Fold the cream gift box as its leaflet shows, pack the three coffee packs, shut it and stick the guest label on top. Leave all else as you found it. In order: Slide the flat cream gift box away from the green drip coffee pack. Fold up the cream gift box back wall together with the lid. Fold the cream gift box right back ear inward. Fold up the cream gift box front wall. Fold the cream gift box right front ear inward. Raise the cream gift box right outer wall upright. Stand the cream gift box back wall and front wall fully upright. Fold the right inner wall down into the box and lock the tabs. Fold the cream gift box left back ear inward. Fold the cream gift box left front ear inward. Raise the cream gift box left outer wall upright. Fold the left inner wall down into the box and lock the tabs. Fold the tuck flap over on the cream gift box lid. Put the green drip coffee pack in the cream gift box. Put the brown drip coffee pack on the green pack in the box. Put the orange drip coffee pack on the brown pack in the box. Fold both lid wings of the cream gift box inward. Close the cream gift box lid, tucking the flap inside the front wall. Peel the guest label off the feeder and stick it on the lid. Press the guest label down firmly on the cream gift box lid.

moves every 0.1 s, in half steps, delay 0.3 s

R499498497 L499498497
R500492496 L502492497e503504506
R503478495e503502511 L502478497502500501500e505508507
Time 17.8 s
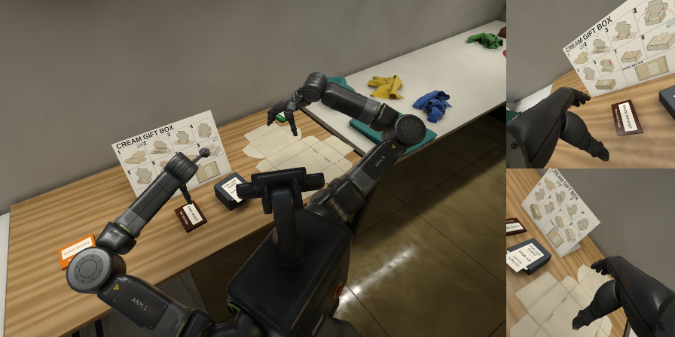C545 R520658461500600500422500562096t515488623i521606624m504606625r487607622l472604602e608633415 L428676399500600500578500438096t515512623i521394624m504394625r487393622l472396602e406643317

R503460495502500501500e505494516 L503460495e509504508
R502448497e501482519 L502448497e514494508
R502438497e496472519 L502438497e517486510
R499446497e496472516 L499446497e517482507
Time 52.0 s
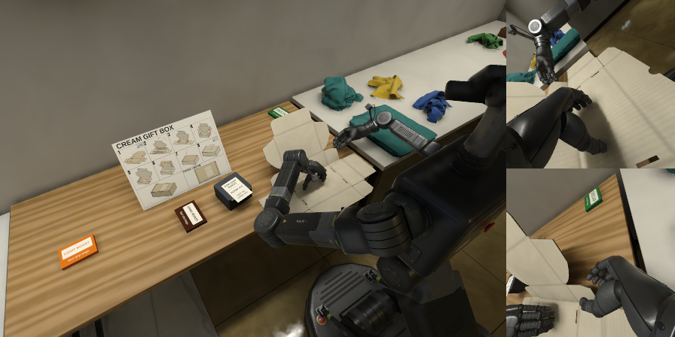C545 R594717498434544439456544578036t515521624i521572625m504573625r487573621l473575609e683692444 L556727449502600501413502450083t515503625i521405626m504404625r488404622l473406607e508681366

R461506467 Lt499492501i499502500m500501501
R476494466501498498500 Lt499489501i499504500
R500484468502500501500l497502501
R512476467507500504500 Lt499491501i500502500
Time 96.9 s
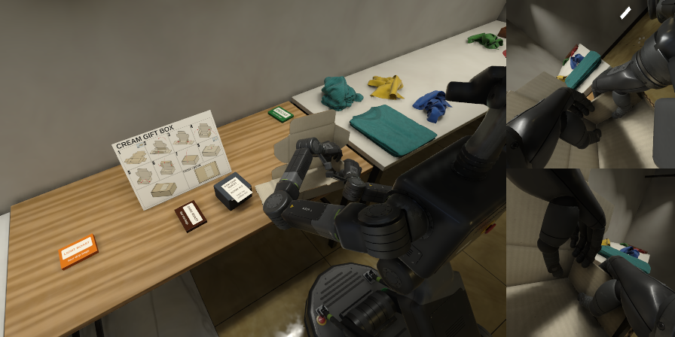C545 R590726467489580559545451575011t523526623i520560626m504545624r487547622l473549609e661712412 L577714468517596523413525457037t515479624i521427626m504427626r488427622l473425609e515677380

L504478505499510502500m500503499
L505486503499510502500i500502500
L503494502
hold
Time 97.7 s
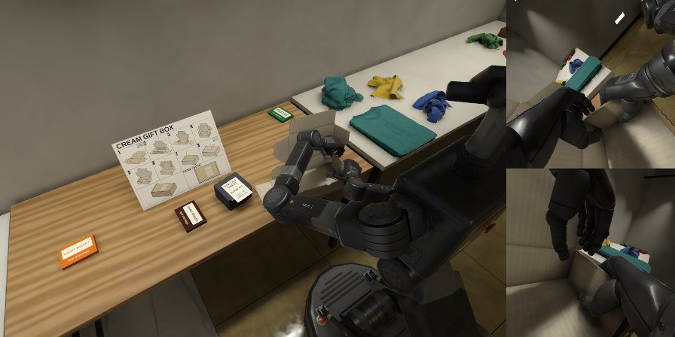C545 R590726467490580559545451574011t523526623i520560626m504544624r487547622l473549609e661712412 L578707469517596522411524462036t515479624i521427626m504427626r488427622l473425609e515674383

R496498502t494517495i499481492m501495497 L502494492
Rt497520493i499482493 L503496490
R503500502i499481493 L506498494
R508500502t497520494 L507498499500498500500
R515498506501498498500i498481493m499497498 L514498508498496499500
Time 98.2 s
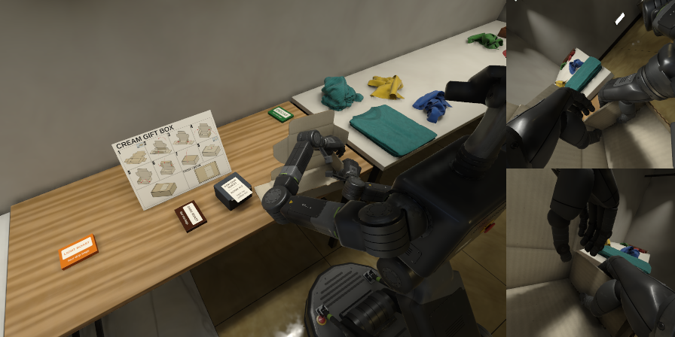C545 R589726468489580559545451574005t520528623i520555625m505542622r487547622l473549609e660712412 L579706467517596522411525462036t515479624i521427626m504427626r488427622l473425609e514674382

R522498510501496498500 L521498512498494499500
R527498513501494498500 L526498515500492500500
R531496515501492498500t495522493m500500501 L527498518500490500500
R532496516501492498500e543490517 L529498519500490500500
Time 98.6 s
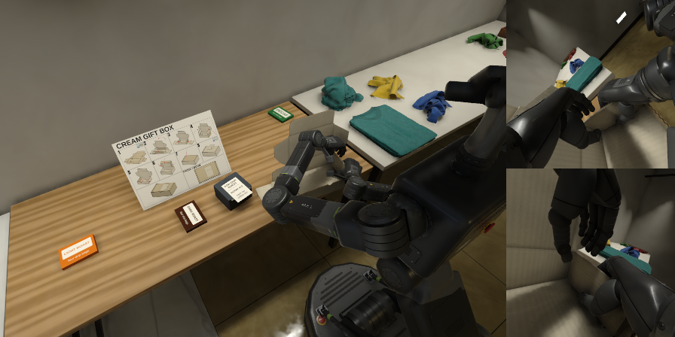C545 R591725469489580559545451575005t522527623i524555626m505540621r487547622l473549609e662712412 L581706468517596521411525461036t515479624i521427626m504427626r488427622l473425609e514674383

R532496516502494497500e540490518 L529498519500492500500
R529498514502494497500 L527498518500492500500
R523498513 L523498513500494500500e512492516
R516498509501496498500t496523493i494482492 L517498507500494500500
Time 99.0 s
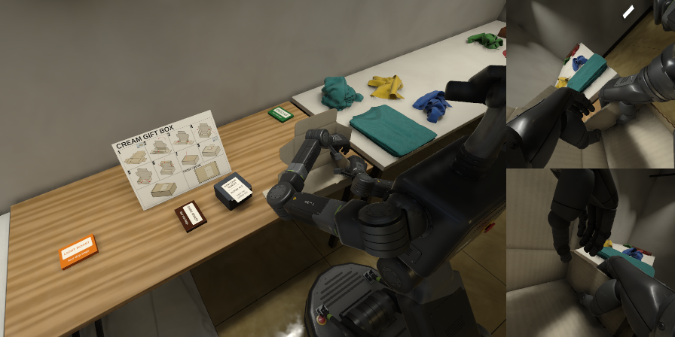C545 R597725472487580558542451577005t523527623i526554626m505540622r487547622l473549609e669711414 L586706472516596522414524455036t515479624i521427626m504427626r488427622l473425609e518674386

R510498506 L509498505
R506504501
R501510498
R499514497
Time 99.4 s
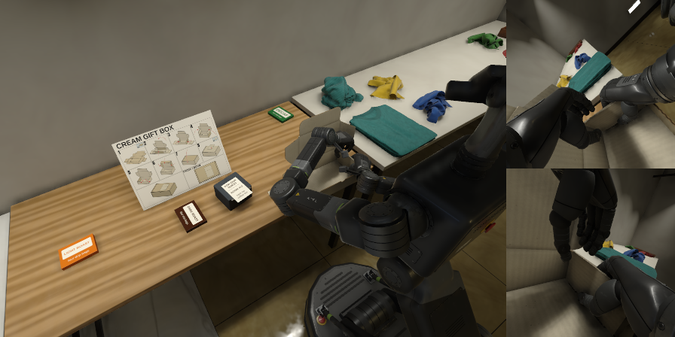C545 R601725474485580558539451578004t523528623i524554626m505540622r487547622l473549609e676710416 L590706475515596522416524451036t515479624i521427626m504427626r488427622l473425609e521672389

R498514499
R498514499t497520493i496481491m500499499
hold
L499500502
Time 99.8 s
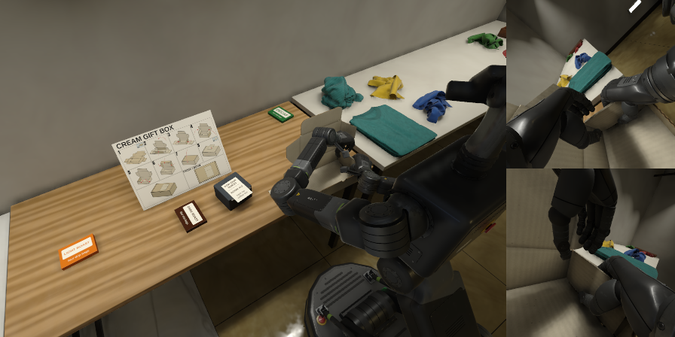C545 R602726474485580558539451578003t523529623i524554626m505540622r487547622l473549609e677709416 L591706475515596523416524451036t515479624i521427626m504427626r488427622l473425609e521673389

Rt496519494i499481493
hold
Rt494515496i499484494 L497502501500502500500
Rt493513497m500502501 L495508504500508500500
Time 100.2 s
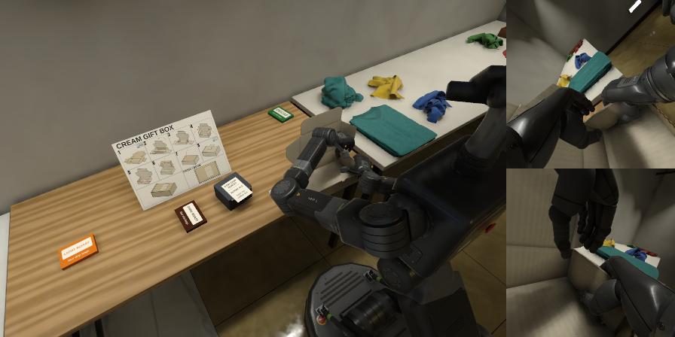C545 R602726474484581557538452579001t524531622i520552626m504540622r487547622l473549609e677709416 L591706475515596523416524451036t515479624i521427626m504427626r488427622l473425609e521673389

Rt492511497i500487495 L495516504500510500500
Rt492509498i503492497 L498518503
Rt491508498m500501501 L500520500
Rt490507498 L498520499
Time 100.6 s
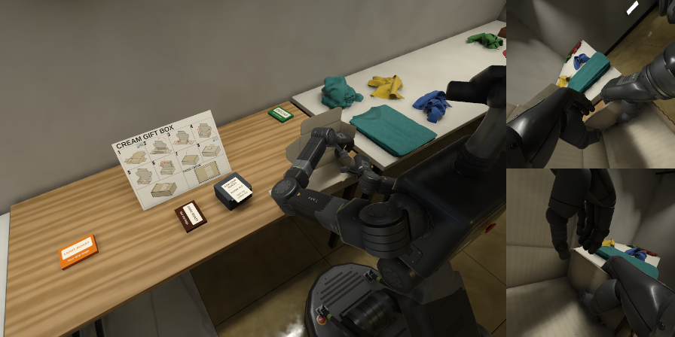C545 R602726474484581557539452579000t525530623i517550625m504541622r487547622l473549609e677709416 L590707475515596522415524454036t515479624i521427626m504427626r488427622l473425609e522673390

L497520501
Rt490507499m500501500 L496526500
Rt489507499 L496530500
Rt489506499 L494532499i500501499m499500501
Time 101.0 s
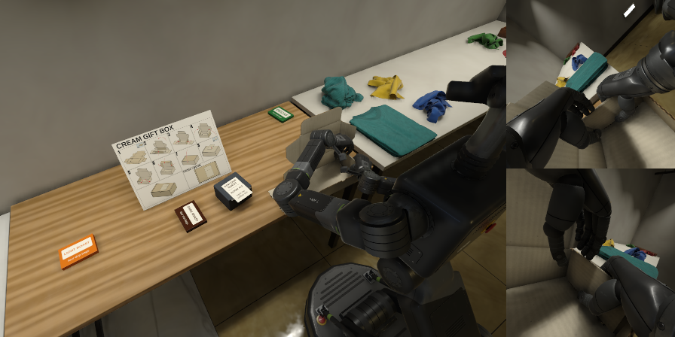C545 R602726474484581557539452578003t525529623i520551626m504542623r487547622l473549609e677709416 L591710476516596523414525455036t515479624i521427626m504427625r488427622l473425609e523675389

L494534499m499500502
Rt488506499i500491497 Li500501500
L494532499494500506500
Lm500500503
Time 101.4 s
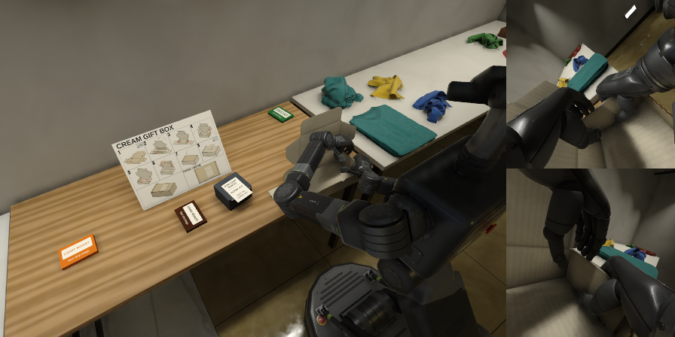C545 R602726474484580557539452578003t525529623i520551626m504543623r487547622l473549609e677709416 L591711476518595524415527456036t515479624i521427625m504428623r488427622l473425609e523675389

Lm500501503
hold
Lm500500503
Rt487505498 Li501501501m500500504
L490538497
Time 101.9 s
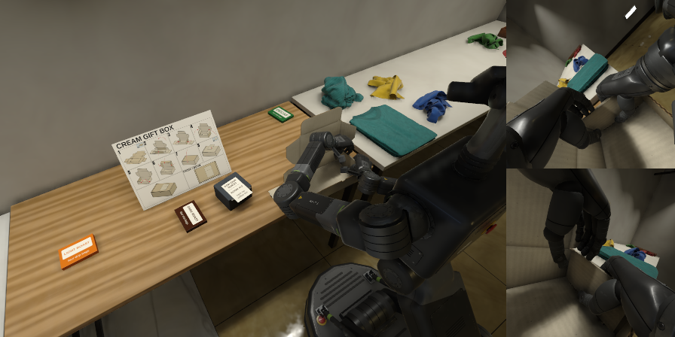C545 R602726474484580558539452578003t525529623i520551626m504543623r487547622l473549609e677709416 L591711476518595525415528456036t515479624i521428625m504428623r488427622l473425609e523676389

L489544496m500499504
L489550496m500499504
Rt486506499i500492497 L489556496m500499504
hold
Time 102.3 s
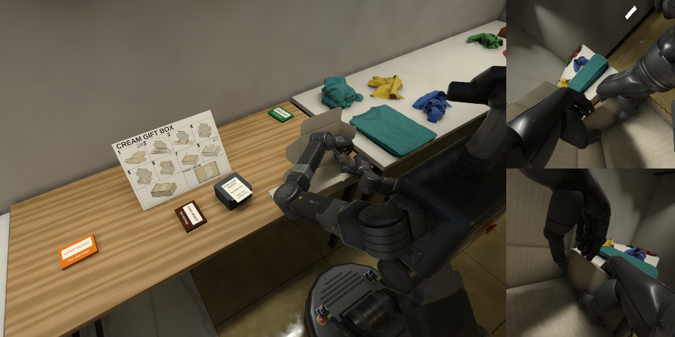C545 R602726474484580558539452578003t525529623i520551626m504543623r487547622l473549609e677709416 L591711476519595525415528456036t515479624i521427626m504428624r488427622l473425609e523676388

hold
Li501503499m500500504
Li501504499
hold
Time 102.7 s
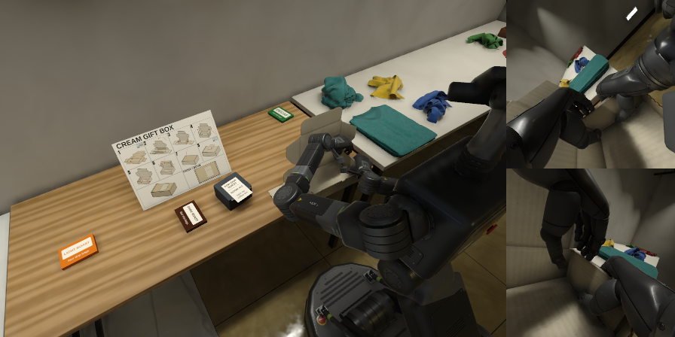C545 R602726474484580558539452578003t525529623i520552626m504543623r487547622l473549609e677709416 L591711475520594526415530457037t515479624i521426626m504427625r488427622l473425609e523677388

L490554497
Lm499501505
L490558497i500505499
L490562497
L489564496
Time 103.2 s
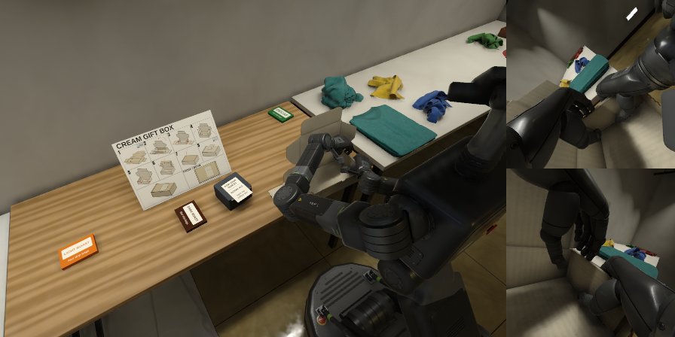C545 R602726474484580558540452578003t525529623i520552626m504543623r487547622l473549609e677709416 L591711475520594527415530457037t515479624i521426625m504427624r488427622l473425609e523677388

hold
R500502504500500500500 L499502506500500500500t500501500m500499505r500499500l500499500
Li500505500
R498502503
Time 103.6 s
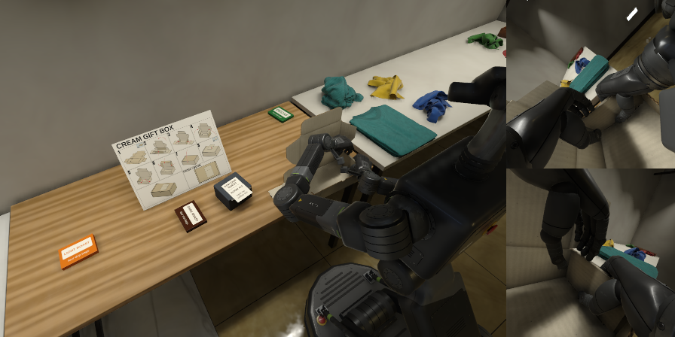C545 R602726474484580558540452578003t525529623i520552626m504543623r487547622l473549609e677709416 L591711475520594527415531457037t515479624i521426625m504427624r488427622l473425609e523677387

Li500501500m500500498
Li500500501m500501497
Lt500499500m500501497r500501500l500501500
L498504499
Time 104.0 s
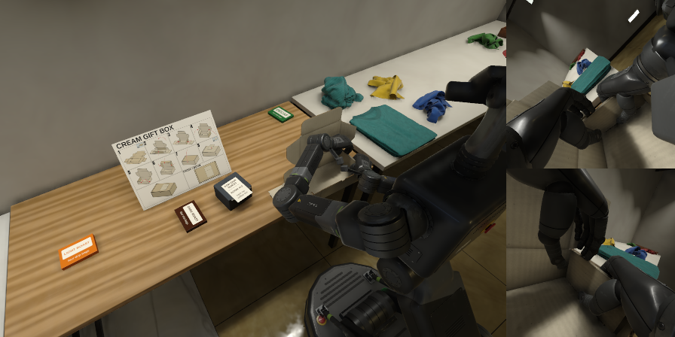C545 R602726475483581557540453579003t524528623i520551626m504543623r487547622l473549609e677710416 L591710476522593528416532457036t515480624i521430625m504426629r488426622l473425609e523678387

L498500499
L494484494i500499499
L485466487
L462460465
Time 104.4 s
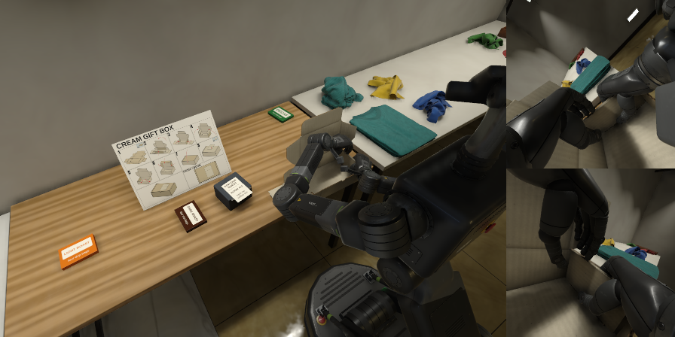C545 R602726475483580557540453579003t524528623i520551626m504543623r487547622l473549609e677709416 L591710476521594528415531457035t515479624i521430626m504427626r488427622l473425609e523677387

L442472440i500499500
R499502497502496497500 L427482422498498499500e428496425
R502502497502494497500 L419488415498496496500e428494413
R503502495502492497500 L417488416496490495500
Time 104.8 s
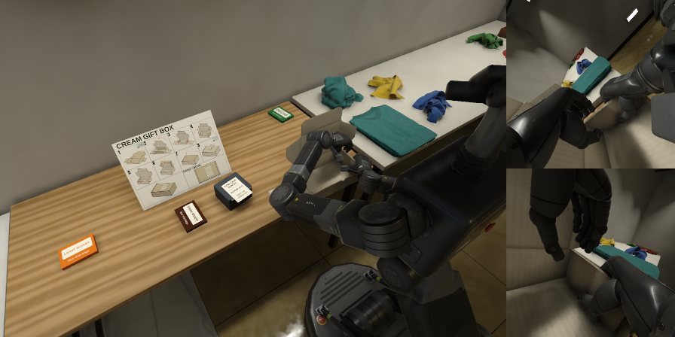C545 R602726475483581557540453579003t524528623i520551626m504543623r487547622l473549609e677709416 L586704472520594527415531457035t515479624i521429625m504427626r488427622l473425609e515676382

R503502495502492497500 L414490417495486493500
L415492419493482492500
R501502498502496497500 L414494421494478490500
L416494425494478490500
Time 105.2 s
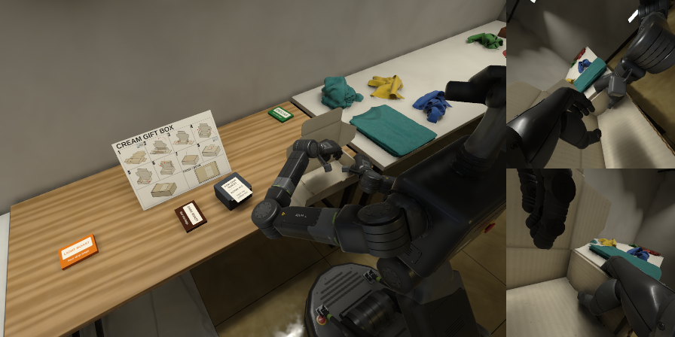C545 R602726475481580556537453580003t524528623i520551626m504543623r487547622l473549609e680709416 L569702455521594527418532452036t515479624i521428625m504427626r488427622l473425609e501675362

L419494429493480492500
L430494437493484492500
L440496448495486493500
L465498469496490495500
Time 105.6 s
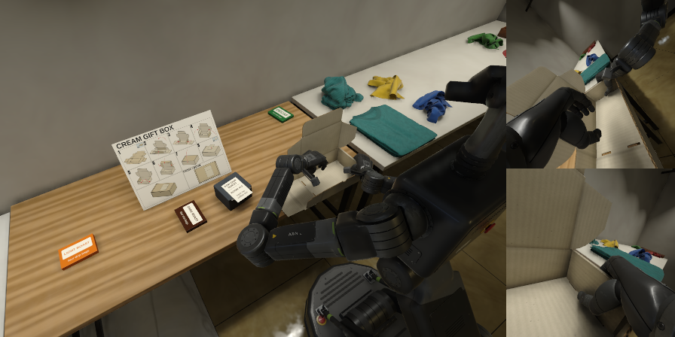C545 R602726474480580556535452581003t524528623i520551626m504543623r487547622l473549609e681708417 L552700439523593527428535440036t515479624i521428625m504427626r488427622l473425609e493671339

hold
L500500500
hold
hold
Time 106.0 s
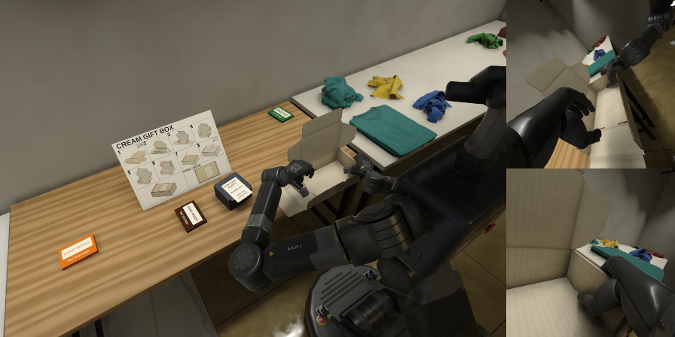C545 R602726474480580556535452581003t524528623i520551626m504543623r487547622l473549609e681708417 L542700430525593527436536433036t515479624i521428625m504427626r488427622l473425609e492667329

R500514500 L501500494496492495500
R500524500 L498502487492480491500
R501526498 L488508489486468480500e496484470
Rt492506499i500490497 L475512500481460473500
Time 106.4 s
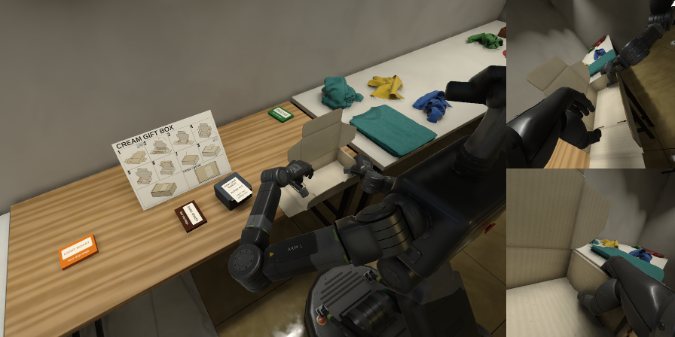C545 R602726474480580556535452581003t524528623i520551626m504543623r487547622l473549609e681708416 L542700429525593526436536432036t515479624i521428625m504427626r488427622l473425609e491667328

L464516507477454468500
L459516511474450465500
L457516510474448465500
L459514511474448465500
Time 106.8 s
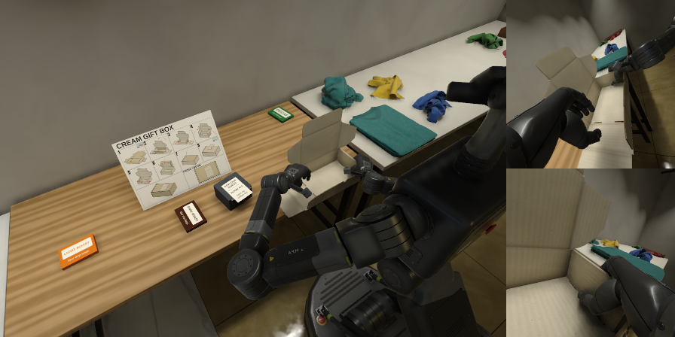C545 R602726474480580556535452581002t525530623i520552626m504543623r487548622l473549609e681708416 L539701427533592523460535416036t515479624i521428625m504427626r488427622l473425609e491665322

L458516509473448462500
L459518511473448462500
L459520516475448463500
L459524523475450463500
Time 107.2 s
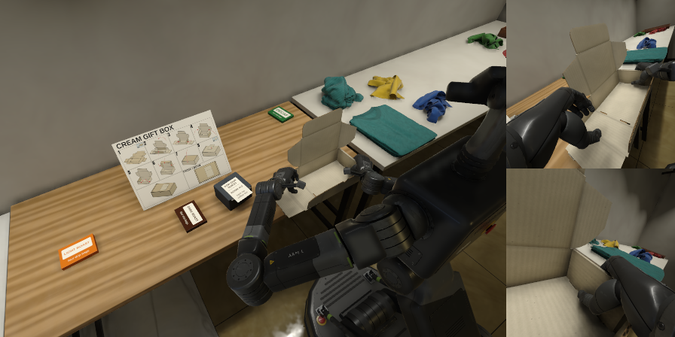C545 R602727474480580556535452581002t525530623i520552626m504543623r487548622l473549609e681709416 L531704429548585521501523403036t515479624i521428625m504427626r488427622l473425609e491664319

L463538541477456464500
L468550560482464467500
L494550572491478479500
L518542574498490487500
